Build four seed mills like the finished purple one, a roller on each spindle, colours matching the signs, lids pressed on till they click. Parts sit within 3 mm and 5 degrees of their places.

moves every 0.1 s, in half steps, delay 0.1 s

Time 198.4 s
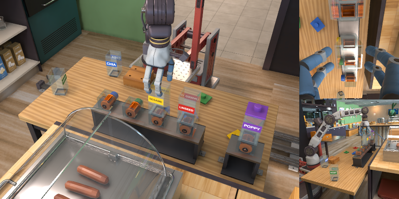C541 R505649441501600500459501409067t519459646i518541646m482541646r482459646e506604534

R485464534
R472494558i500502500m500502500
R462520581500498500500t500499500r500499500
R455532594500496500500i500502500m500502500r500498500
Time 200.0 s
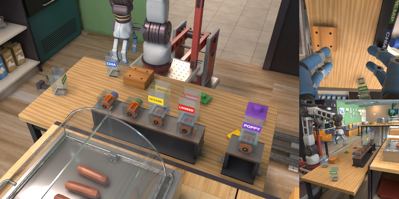C541 R472666510501600499468500405074t519455646i518545646m482545646r482455646e505581595

R453536601
R452536600501496501500
R452538603501496501500
R452538600
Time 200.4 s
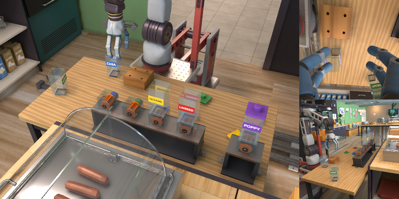C541 R462673531501600499471500404074t519455646i518545646m482545646r482455646e510581606

R458532588501498501500
R466528572
R480526545
R490526521
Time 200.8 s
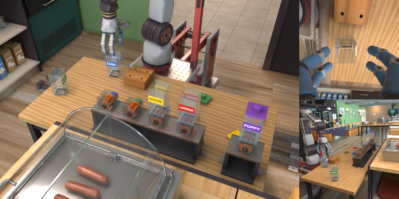C541 R455680548501600499472499404074t519455646i518545646m482545646r482455646e517582610

R496518504
hold
hold
hold
hold
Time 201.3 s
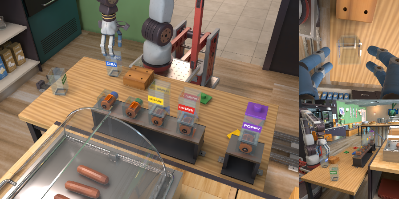C541 R454683549500600500472500404074t519455646i518545646m482545646r482455646e517582609

R500516500500502500500t500502500i500498500m500499500r500502500
R500532500t500505500i500493500m500493500r500507500
R499540499t500502500i500498500m500498500r500502500
R500536500t500503500i500497500m500497500r500503500
R500528500t500505500i500495500m500495500r500505500
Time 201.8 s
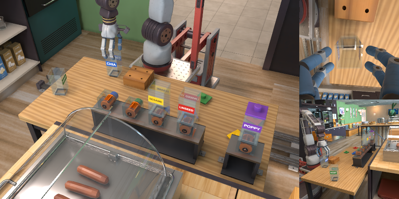C541 R454688549500600500472500404067t519458646i518541646m482541646r482459646e515582608

R500518500t500509500i500492500m500492500r500508500
hold
Rt500509499i500486498m500486498r500514498
Rt500521495i500469491m500470491r500530491
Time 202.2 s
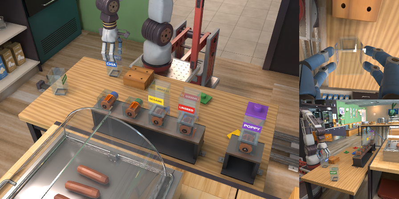C541 R454692549500600500472500404056t519465646i518536647m482536646r482464646e513581606

Rt500532489i500455481m500455481r500545481
Rt500533488i500455480m500455481r500546480
R500496500
R500478500r500545481
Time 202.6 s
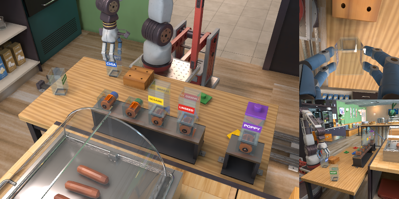C541 R454692549500600500472500404052t519467646i518534646m482534646r482466646e513581606

R501458496
R505452476
R506454452499502499500
R508450428
